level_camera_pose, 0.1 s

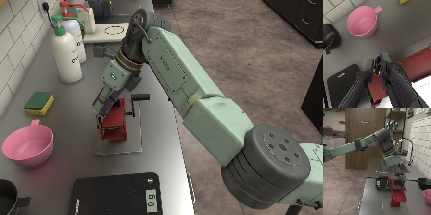R -164 446 549, -55 83 -5, 33 27 90, 13. Camera 1489, -1 63 77, 100 1 0
R459611387445583495533527590013

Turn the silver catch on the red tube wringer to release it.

R459611388444583495564547561007
